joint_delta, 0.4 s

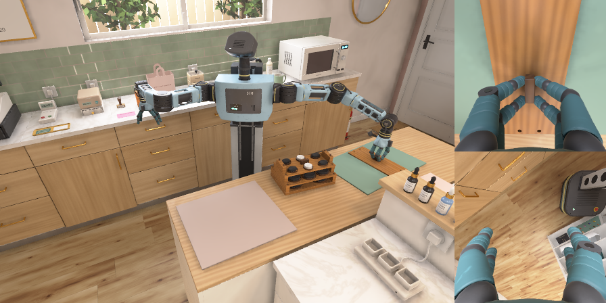R joints 98 26 85 116 83 88 -52, 78 -590 182, 0 0 -100, 0 100 0, 112, tips 19 -66 131, 19 66 131, -19 66 131, -19 -66 131. L joints 96 111 -117 57 -80 71 73, 142 754 40, 0 0 -100, -62 79 0, 10, tips 19 12 131, 19 -14 131, -19 -14 131, -19 12 131. Torso joints 686. Base. Camera 1506 145 916, -83 -15 -54, -15 99 -4

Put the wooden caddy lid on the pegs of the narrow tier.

R500501501499500500500500 L463528596545465552508490t500479489i500532481m500531481r500470482 B500500500
